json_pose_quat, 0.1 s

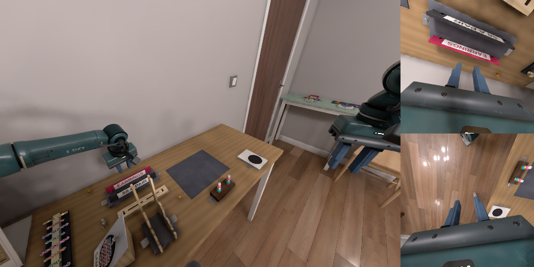R 350 -373 300, 1 0 -100, 42 91 1, 31. L 564 317 101, 21 21 -95, -72 69 -1, 27. Base. Camera 119 -4 541, 86 -3 -52, -4 -100 0
{"right": {"position": [0.350, -0.373, 0.300], "rotation": [0.002, 0.216, 0.976, 0.003], "gripper": 0.031}, "left": {"position": [0.564, 0.317, 0.101], "rotation": [0.140, -0.390, 0.908, 0.057], "gripper": 0.027}, "base": [0.000, 0.000, 0.000]}

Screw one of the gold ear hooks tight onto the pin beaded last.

{"right": {"gripper": 0.032}, "left": {"position": [0.552, 0.368, 0.099], "rotation": [0.145, -0.398, 0.904, 0.060]}}
